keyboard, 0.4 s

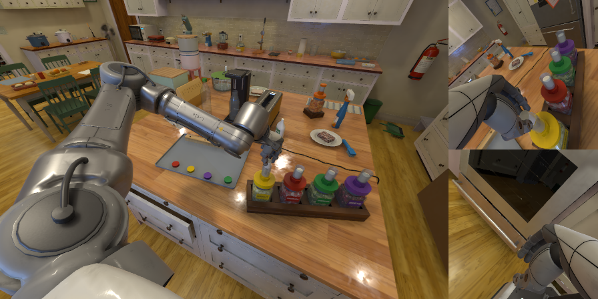R 219 1131 -328, 0 100 0, -23 0 -97, 30, tips 15 28 134, 25 74 135, 6 74 135, -11 74 131. L 161 439 458, 0 100 0, -74 0 -67, 16, tips 16 -35 134, 25 -66 135, 6 -68 135, -11 -47 60. Base. Head 35 40. Camera 1603, 0 64 76, 100 0 0

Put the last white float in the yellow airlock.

R> x1 L> f11 x15
